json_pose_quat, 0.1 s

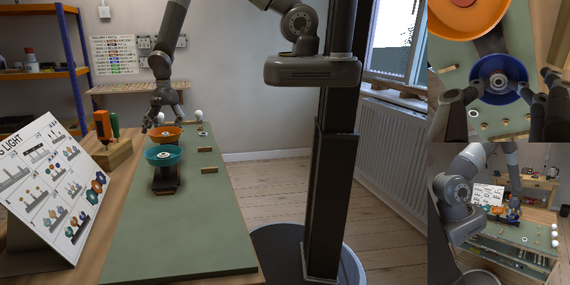R 563 21 117, 0 0 -100, 100 -3 0, 35, tips 0 -30 175, 30 94 176, 0 28 177, -30 102 174. Base. Camera 124 1091 476, 21 -91 -35, -98 -21 -3
{"arm": {"position": [0.563, 0.021, 0.117], "rotation": [0.002, -0.718, -0.696, 0.000], "gripper": 0.035, "thumb": [0.000, -0.030, 0.175], "index": [0.030, 0.094, 0.176], "middle": [0.000, 0.028, 0.177], "ring": [-0.030, 0.102, 0.174]}, "base": [0.000, 0.000, 0.000]}

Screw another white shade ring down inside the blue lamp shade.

{"arm": {"position": [0.562, 0.021, 0.117], "rotation": [0.002, -0.865, -0.501, -0.001], "gripper": 0.020, "thumb": [0.000, -0.019, 0.172], "middle": [0.000, 0.010, 0.172], "ring": [-0.030, 0.108, 0.170]}}
